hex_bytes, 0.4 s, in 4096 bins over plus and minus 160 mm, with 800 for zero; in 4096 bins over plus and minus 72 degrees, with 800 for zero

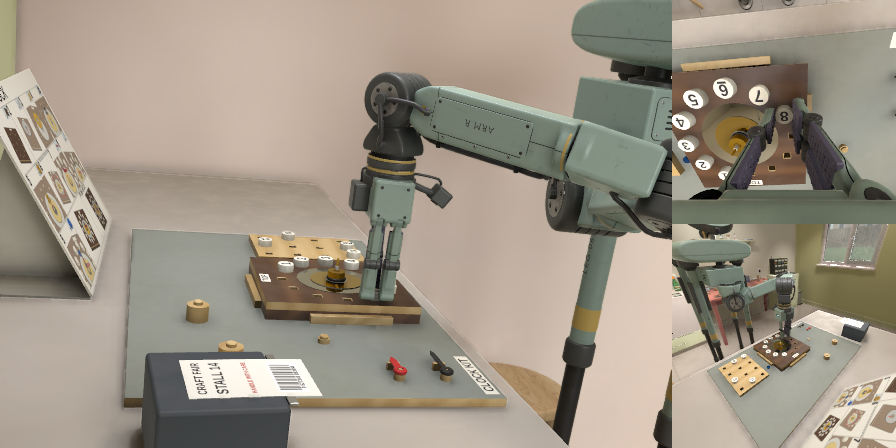R 90 326 1039, 0 100 0, 14 0 -99, 21. Base. Camera 383, 3 24 97, 99 -11 0

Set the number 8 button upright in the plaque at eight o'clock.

7FF80B7FF8027FC801B2A800800800
